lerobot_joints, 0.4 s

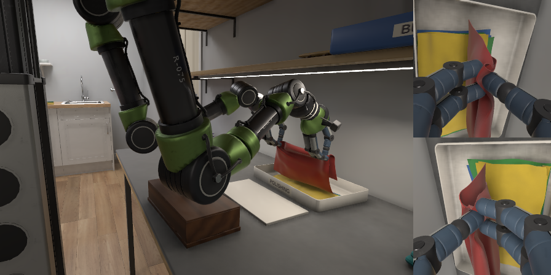R joints -19 11 107 -21 -56 -160, 645 -85 949, 42 0 -91, -91 0 -42, 0, tips 0 -7 146, 12 3 146, -12 3 148. L joints -15 10 108 -16 -55 -164, 647 113 948, 42 0 -91, 91 0 42, 0, tips 0 9 145, 12 -8 147, -12 -3 146. Torso joints 617. Base. Camera 6 -589 1147, 44 88 -20, 90 -45 1
{"right_j1.pos": -18.6, "right_j2.pos": 10.8, "right_j3.pos": 106.9, "right_j4.pos": -20.5, "right_j5.pos": -56.0, "right_j6.pos": -160.0, "right_grip.pos": 0, "right_thumb_x.pos": 0.0, "right_thumb_y.pos": -6.7, "right_thumb_z.pos": 145.7, "right_index_x.pos": 11.5, "right_index_y.pos": 2.9, "right_index_z.pos": 146.2, "right_middle_x.pos": -11.5, "right_middle_y.pos": 3.5, "right_middle_z.pos": 147.6, "left_j1.pos": -14.9, "left_j2.pos": 9.8, "left_j3.pos": 108.1, "left_j4.pos": -16.3, "left_j5.pos": -55.0, "left_j6.pos": -164.2, "left_grip.pos": 0, "left_thumb_x.pos": 0.0, "left_thumb_y.pos": 8.8, "left_thumb_z.pos": 144.9, "left_index_x.pos": 11.5, "left_index_y.pos": -7.8, "left_index_z.pos": 147.1, "left_middle_x.pos": -11.5, "left_middle_y.pos": -2.6, "left_middle_z.pos": 145.7, "t1.pos": 617.2, "forward.pos": 0.0, "left.pos": 0.0, "turn_left.pos": 0.0}

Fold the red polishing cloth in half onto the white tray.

{"right_j1.pos": -20.3, "right_j2.pos": 6.0, "right_j3.pos": 115.7, "right_j4.pos": -24.2, "right_j5.pos": -53.9, "right_j6.pos": -158.2, "right_grip.pos": 0, "right_thumb_x.pos": 0.0, "right_thumb_y.pos": 18.9, "right_thumb_z.pos": 130.5, "right_index_x.pos": 11.5, "right_index_y.pos": -14.9, "right_index_z.pos": 136.2, "right_middle_x.pos": -11.5, "right_middle_y.pos": -18.7, "right_middle_z.pos": 135.9, "left_j1.pos": -16.7, "left_j2.pos": 5.2, "left_j3.pos": 116.7, "left_j4.pos": -19.8, "left_j5.pos": -53.1, "left_j6.pos": -162.6, "left_grip.pos": 0, "left_thumb_x.pos": 0.0, "left_thumb_y.pos": -14.7, "left_thumb_z.pos": 132.1, "left_index_x.pos": 11.5, "left_index_y.pos": 13.8, "left_index_z.pos": 136.5, "left_middle_x.pos": -11.5, "left_middle_y.pos": 13.4, "left_middle_z.pos": 137.0, "t1.pos": 617.2, "forward.pos": 0.1, "left.pos": 0.0, "turn_left.pos": 0.0}
